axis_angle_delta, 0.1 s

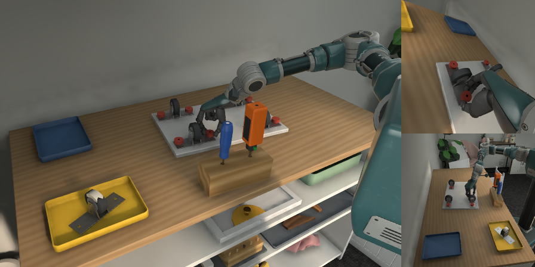R 549 -213 40, -2 10 -99, 98 18 0, 23, tips 15 29 124, 24 67 125, 6 68 125, -10 40 65, -22 39 59. Base. Camera 129 501 557, 46 -71 -54, -83 -55 3

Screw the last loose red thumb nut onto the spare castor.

position: 0.0 0.0 0.0; rotation: 0.13 0.04 -0.99 0.9; gripper: 0.6; thumb: 0.3 2.6 -1.0; index: -0.2 -1.4 -0.4; middle: 0.0 -1.2 -0.5; ring: 0.0 0.0 -0.3; little: 0.1 0.1 -0.2
base: 0.0 0.0 0.0
